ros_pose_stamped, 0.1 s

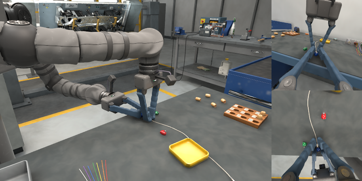R 631 119 13, 4 -4 -100, -47 -88 2, 4. L 594 137 19, 89 -45 0, -45 -89 0, 14. Camera 711 -444 359, -20 90 -40, 98 22 0
right_pose: {position: {x: 0.6309, y: 0.1187, z: 0.0133}, orientation: {x: 0.970, y: -0.241, z: 0.022, w: 0.014}}
right_gripper: {position: 0.0042}
left_pose: {position: {x: 0.5945, y: 0.1366, z: 0.0189}, orientation: {x: 0.687, y: -0.164, z: 0.689, w: 0.164}}
left_gripper: {position: 0.0141}

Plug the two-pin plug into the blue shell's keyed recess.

right_pose: {position: {x: 0.6343, y: 0.1174, z: 0.0144}, orientation: {x: 0.976, y: -0.217, z: 0.032, w: 0.000}}
right_gripper: {position: 0.0000}
left_pose: {position: {x: 0.5945, y: 0.1364, z: 0.0190}, orientation: {x: 0.687, y: -0.164, z: 0.688, w: 0.164}}
left_gripper: {position: 0.0051}
